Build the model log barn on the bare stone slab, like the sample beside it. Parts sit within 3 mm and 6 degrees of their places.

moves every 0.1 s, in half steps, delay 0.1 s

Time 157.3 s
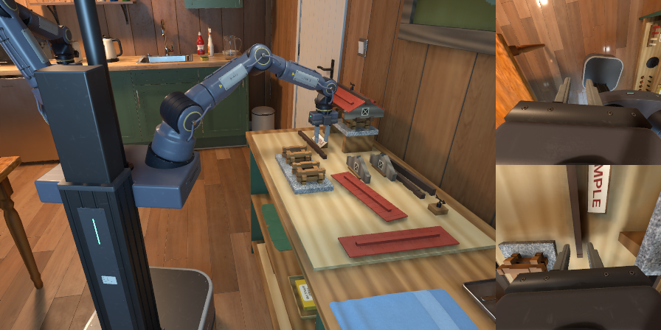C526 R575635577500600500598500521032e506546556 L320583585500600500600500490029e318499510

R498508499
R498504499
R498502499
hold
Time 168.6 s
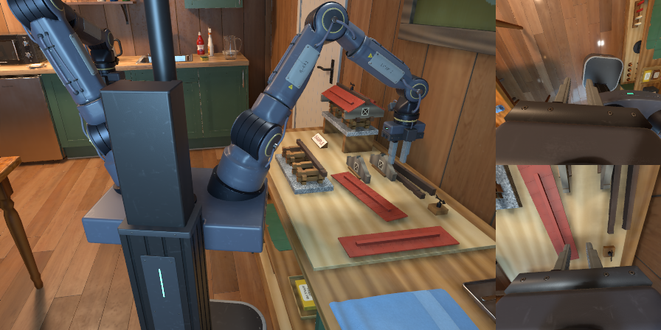C526 R616614486500600500599500517029e550512484 L379583535500600501600500490029e378499461

hold
hold
hold
hold
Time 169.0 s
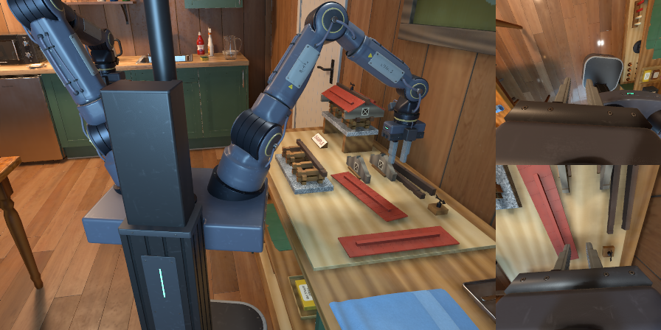C526 R616614486500600500599500517029e550513485 L379583535500600500600500490029e378499461

hold
hold
R514510507500500500503
R535526516
R557542526
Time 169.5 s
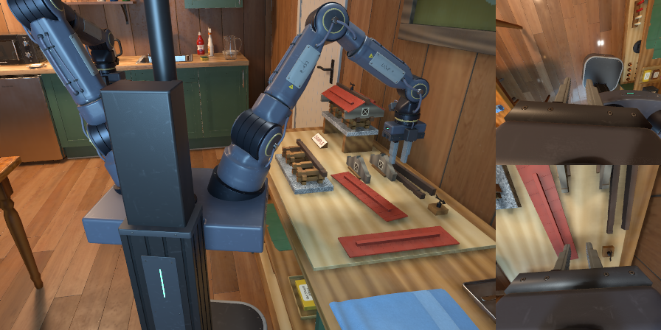C526 R618616487500600500599500517029e553516487 L379583535500600500600500490029e378499461

R570550535
R570552535
R560546529
R548538522
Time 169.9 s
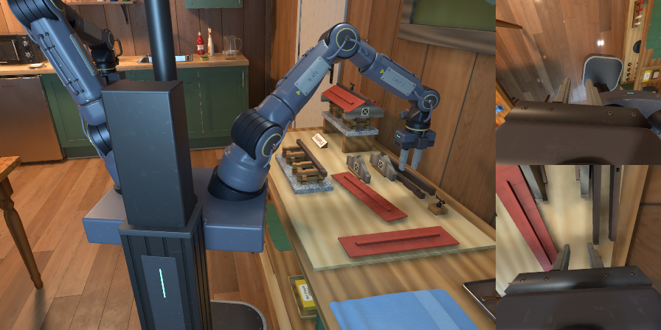C526 R632626494499600499599501517032e565531493 L379583535500600500600500490029e378499461

R535528516
R525522512
R518516510
R511512505
